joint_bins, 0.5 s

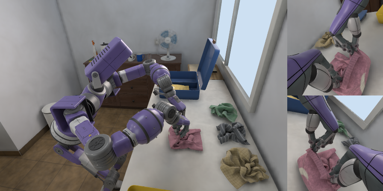R joints 129 46 -83 98 92 -63 13, 574 -98 102, -9 6 -99, 75 66 -3, 0, tips 14 44 124, 22 52 126, 4 56 123, -13 50 122. L joints 138 34 -94 103 80 -62 49, 558 5 101, -8 -8 -99, -88 46 4, 0, tips 13 -43 124, 22 -53 126, 4 -56 124, -13 -48 121. Torso joints 283. Base. Camera 589 -750 690, -23 84 -49, 97 22 -7

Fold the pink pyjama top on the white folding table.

118 99 131 71 136 125 90 0 128 128 128 128 128 128 128 128 128 128 128 128 114 113 131 77 143 133 80 0 128 128 128 128 128 128 128 128 128 128 128 128 128 128 128 128
